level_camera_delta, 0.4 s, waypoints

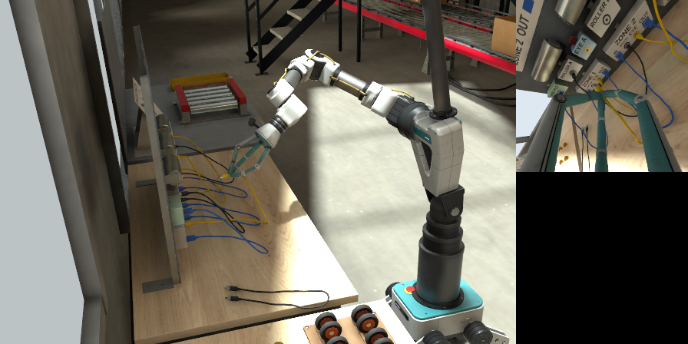R -136 774 1636, -73 57 -37, 51 82 26, 1, tips 0 -6 199, 8 2 200, -6 2 200. Base. Camera 986, -3 43 90, 100 7 0

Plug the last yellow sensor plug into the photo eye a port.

R443492503500524502499t500502499i492498497m507498497 B500500500
